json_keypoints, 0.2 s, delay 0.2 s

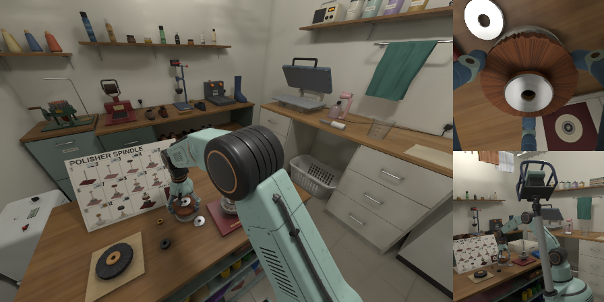R 517 90 59, -2 0 -100, 78 62 -1, 94, tips 0 -55 146, 47 28 146, -48 28 146. Base. Camera 57 163 613, 72 -44 -54, -52 -85 0
{"arm": {"points": [519.6, 90.6, 179.4, 472.6, 55.0, 60.2, 562.2, 125.8, 58.5], "thumb": [0.0, -54.6, 146.2], "index": [47.4, 27.6, 146.2], "middle": [-48.1, 28.5, 145.9]}, "base": [0.0, 0.0, 0.000]}

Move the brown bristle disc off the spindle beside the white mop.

{"arm": {"points": [519.3, 90.1, 177.4, 470.8, 53.3, 58.2, 563.9, 126.9, 56.6], "thumb": [0.0, -58.0, 146.1], "index": [50.7, 29.1, 146.3], "middle": [-50.5, 30.7, 146.0]}, "base": [-0.1, 0.0, 0.000]}
